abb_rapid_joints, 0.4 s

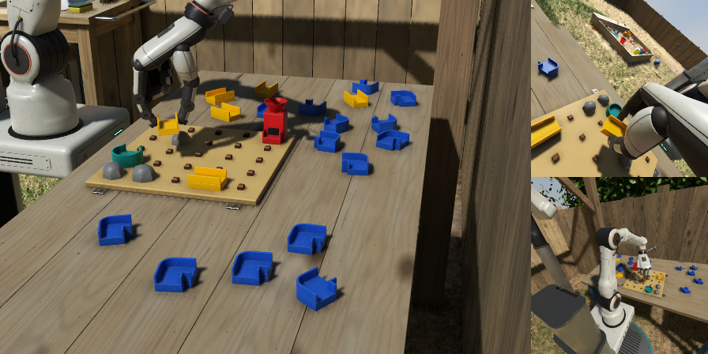R joints 6 9 109 -57 114 116, 433 -132 102, 3 -2 -100, -90 -44 -2, 20, tips 22 38 176, 22 94 178, 9 64 89, -15 60 80, -31 59 73. Torso joints 388. Base. Camera 971 -1283 545, -26 87 -42, 96 28 -1
MoveAbsJ [6.0,9.1,108.6,-56.7,113.5,115.6], vmax, fine, tool0;
g_MoveTo 19.8;
Set_thumb [21.8,38.0,176.1];
Set_index [21.6,94.2,177.6];
Set_middle [8.8,64.1,89.4];
Set_ring [-14.5,59.9,79.8];
Set_little [-31.0,59.1,72.7];
Set_torso [388.4];
Set_base [0.0,0.0,0.0];

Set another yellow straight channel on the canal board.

MoveAbsJ [10.5,3.9,117.9,-46.1,115.1,131.0], vmax, fine, tool0;
g_MoveTo 4.4;
Set_thumb [22.6,49.5,173.5];
Set_index [23.0,83.1,175.1];
Set_ring [-14.9,60.4,79.4];
Set_little [-30.4,59.0,72.7];
Set_base [-0.1,-0.2,0.0];
